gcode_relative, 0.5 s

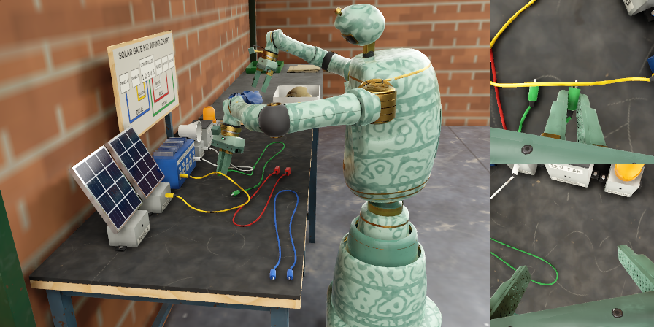R 511 -358 1080, 35 18 -92, 47 -88 0, 110. L 563 202 914, 21 27 -94, 80 -59 1, 13. Base. Camera 240 1526 1465, 17 -92 -36, -99 -17 -4

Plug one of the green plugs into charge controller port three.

T2 G91 G1 X71.3 Y-95.4 Z2.6 A0.3 B0.1 C-44.0 S0.4
